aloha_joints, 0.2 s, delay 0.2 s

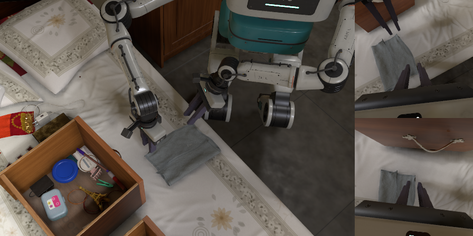R joints 70 59 -85 89 80 -78 -107, 479 -366 67, 0 0 -100, -68 -73 0, 26. L joints 73 -12 -103 85 56 -58 42, 352 -241 70, 20 -41 -89, -91 -42 0, 27. Torso joints 128. Camera 1082 -224 1256, -52 -4 -85, -12 99 2
[1.275, -0.208, -1.799, 1.484, 0.975, -1.016, 0.735, 0.21, 1.224, 1.030, -1.487, 1.547, 1.397, -1.353, -1.863, 0.20, 0.128]

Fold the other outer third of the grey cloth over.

[1.257, -0.207, -1.811, 1.473, 0.958, -1.001, 0.735, 0.21, 1.208, 1.025, -1.491, 1.537, 1.390, -1.334, -1.865, 0.20, 0.127]
